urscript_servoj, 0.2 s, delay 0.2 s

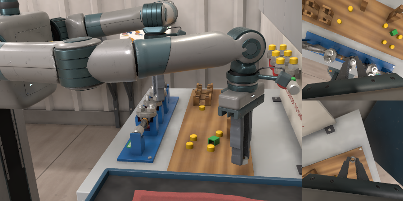R joints 93 22 -90 44 -89 93 -132, 808 -270 53, 0 0 -100, -43 -90 0, 23. L joints 96 21 -86 107 -83 94 -60, 540 31 93, 1 0 -100, 55 -84 0, 23. Torso joints 611. Camera 818 -1006 447, -27 91 -33, 96 26 -6
servoj([1.6222, 0.3798, -1.5714, 0.7725, -1.5523, 1.6167, -2.3063]) # right
rq_move(209) # right
servoj([1.6820, 0.3691, -1.5027, 1.8676, -1.4502, 1.6438, -1.0541]) # left
rq_move(209) # left
set_torso([0.611])

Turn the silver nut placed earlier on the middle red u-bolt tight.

servoj([1.6209, 0.3811, -1.5716, 0.7751, -1.5527, 1.6151, -2.3048]) # right
rq_move(253) # right
servoj([1.6463, 0.3594, -1.4607, 1.8633, -1.4719, 1.6746, -2.0788]) # left
rq_move(255) # left
set_torso([0.613])
